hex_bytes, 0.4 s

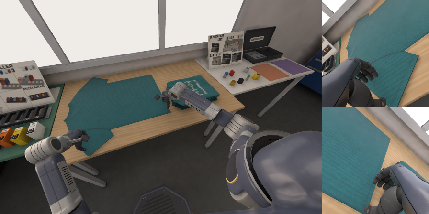R 35 587 534, 0 100 0, -32 0 95, 50, tips 15 14 124, 21 79 125, 4 79 125, -12 80 122, -28 82 109. L -397 588 256, 0 100 0, 32 0 -95, 49, tips 15 -15 124, 21 -79 126, 4 -79 125, -12 -80 122, -28 -82 109. Base. Camera 1455, 0 76 65, 100 0 0

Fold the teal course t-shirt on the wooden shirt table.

7FC81185B80080080078F80080080080080080080080080080080080080080080080680185F8008008007C4800800800800800800800800800800800800800800800800800800
